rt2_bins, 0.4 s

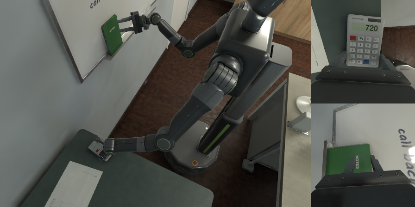R 706 -56 448, 80 57 -17, 21 0 98, 46. L 504 529 16, 31 -4 -95, -15 -99 0, 99. Camera 153 753 1113, 18 -51 -84, -91 -41 6

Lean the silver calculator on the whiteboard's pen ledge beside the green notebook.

0 97 143 124 108 129 149 56 130 122 153 128 126 123 47
